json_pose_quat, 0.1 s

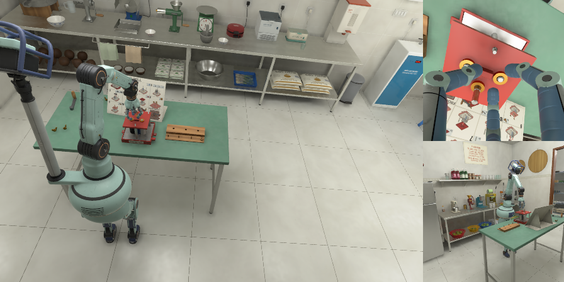R 353 -133 210, 1 0 -100, 16 99 0, 36, tips 0 -26 147, 23 13 147, -23 13 147. Base. Camera -977 -458 1437, 68 -11 -73, -3 -99 11
{"arm": {"position": [0.353, -0.133, 0.210], "rotation": [0.003, 0.081, 0.997, -0.001], "gripper": 0.036, "thumb": [0.000, -0.026, 0.147], "index": [0.023, 0.013, 0.147], "middle": [-0.023, 0.013, 0.147]}, "base": [0.000, 0.000, 0.000]}

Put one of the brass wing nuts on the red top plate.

{"arm": {"position": [0.328, -0.092, 0.197], "rotation": [0.003, 0.025, 1.000, -0.001], "index": [0.023, 0.014, 0.146]}}
